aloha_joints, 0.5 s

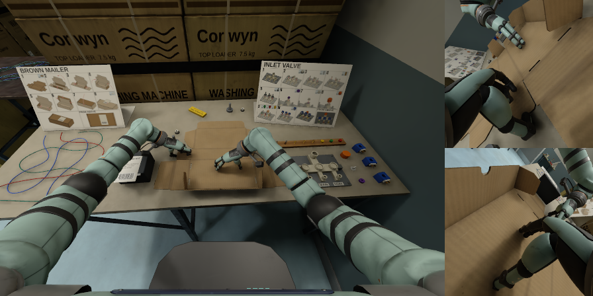R joints 36 13 -27 75 88 -94 -32, 456 -27 892, 1 3 -100, -3 100 3, 81, tips 12 -11 103, 18 90 104, 3 90 105. L joints 45 29 -29 49 116 -89 -60, 526 185 881, 1 -14 -99, -3 99 -14, 29, tips 13 -11 90, 13 -67 91, 5 -37 62. Torso joints 354. Base. Head 0 49. Camera 82 0 1481, 64 0 -77, 0 -100 0
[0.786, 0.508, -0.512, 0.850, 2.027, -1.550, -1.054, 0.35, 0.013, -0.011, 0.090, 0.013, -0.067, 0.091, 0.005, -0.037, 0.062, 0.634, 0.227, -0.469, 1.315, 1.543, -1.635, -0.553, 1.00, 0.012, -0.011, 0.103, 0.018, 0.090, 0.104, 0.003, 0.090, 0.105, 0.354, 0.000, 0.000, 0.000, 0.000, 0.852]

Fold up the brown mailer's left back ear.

[0.788, 0.530, -0.518, 0.935, 2.037, -1.563, -0.971, 0.35, 0.013, -0.011, 0.091, 0.013, -0.067, 0.091, 0.005, -0.037, 0.062, 0.641, 0.219, -0.483, 1.283, 1.520, -1.634, -0.553, 0.91, 0.014, -0.006, 0.105, 0.018, 0.090, 0.104, 0.003, 0.085, 0.107, 0.354, 0.000, 0.000, 0.000, 0.000, 0.852]
